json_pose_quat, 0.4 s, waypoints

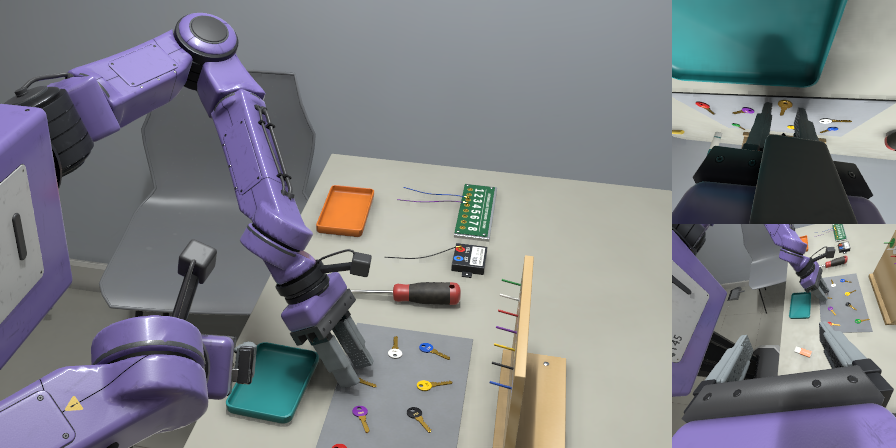R 381 -78 277, -18 81 -56, 98 18 -6, 94. L 477 240 23, 53 -13 -83, 24 97 0, 34. Camera 654 -720 827, -18 84 -51, 98 21 1
{"right": {"position": [0.381, -0.078, 0.277], "rotation": [0.377, -0.577, -0.669, -0.277], "gripper": 0.094}, "left": {"position": [0.477, 0.240, 0.023], "rotation": [0.285, 0.118, 0.951, -0.033], "gripper": 0.034}}

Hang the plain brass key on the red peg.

{"right": {"position": [0.380, -0.078, 0.277]}, "left": {"position": [0.477, 0.240, 0.021]}}
